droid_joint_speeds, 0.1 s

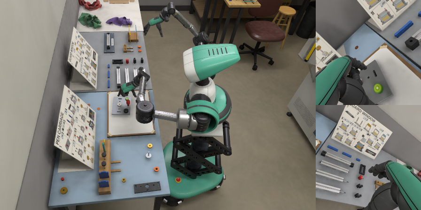R joints 112 93 -57 105 -86 97 -168, 404 -459 329, 0 1 -100, 100 0 0, 96, tips 15 -12 123, 21 106 124, 4 106 125, -13 107 122, -28 104 102. L joints 101 5 -96 90 52 -87 96, 526 -104 55, 3 0 -100, -99 -14 -3, 70, tips 15 11 123, 15 -103 125, 6 -44 74, -10 -40 66, -21 -39 59. Torso joints 197. Base. Camera 241 1089 1286, 4 -68 -73, -99 -12 6

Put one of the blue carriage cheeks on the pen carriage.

[0.00, -0.01, 0.00, 0.01, 0.00, 0.01, 0.01, 0.00, 0.000, 0.000, 0.000, 0.000, 0.000, 0.000, 0.000, 0.000, 0.000, 0.000, 0.000, 0.000, 0.000, 0.000, 0.000, 0.12, 0.51, 0.13, 0.56, 0.09, -0.13, -0.05, 0.31, -0.001, -0.013, -0.001, 0.003, 0.015, -0.002, 0.000, 0.000, 0.000, 0.000, 0.000, 0.000, 0.000, 0.000, 0.000, 0.000, 0.000, 0.000, 0.00]
